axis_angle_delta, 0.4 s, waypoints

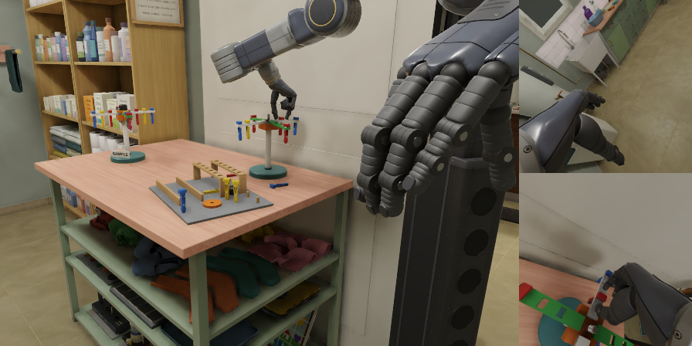R 25 -712 1020, 6 1 -100, -97 -23 -6, 17, tips 15 24 124, 15 70 126, 6 42 71, -10 42 62, -22 40 57. L 284 405 1130, 0 0 -100, -100 0 0, 96, tips 15 12 123, 21 -106 124, 4 -106 125, -13 -107 122, -28 -104 102. Base. Camera 486 626 1215, -26 -92 -28, -96 27 0

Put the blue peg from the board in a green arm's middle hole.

right position: 0.2 0.2 3.0; gripper: 1.7; thumb: 0.0 -0.1 0.0; index: 0.0 -0.1 0.0; middle: 0.0 0.0 0.2; ring: 0.0 0.0 0.2; little: 0.0 0.0 0.2
left position: 0.0 0.0 0.0
base: 0.0 0.0 0.0
